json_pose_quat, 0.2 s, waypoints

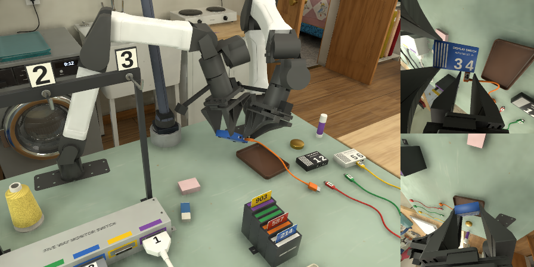R 213 92 133, 27 27 -92, -87 -33 -36, 49. L 234 162 116, 24 -45 -86, -10 87 -48, 26. Camera 856 -271 607, -76 35 -55, 41 91 1
{"right": {"position": [0.213, 0.092, 0.133], "rotation": [0.194, -0.815, 0.544, -0.038], "gripper": 0.049}, "left": {"position": [0.234, 0.162, 0.116], "rotation": [0.107, -0.077, 0.961, -0.242], "gripper": 0.026}}

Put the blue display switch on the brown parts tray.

{"right": {"gripper": 0.039}, "left": {"position": [0.230, 0.164, 0.123], "rotation": [0.104, -0.074, 0.962, -0.243]}}
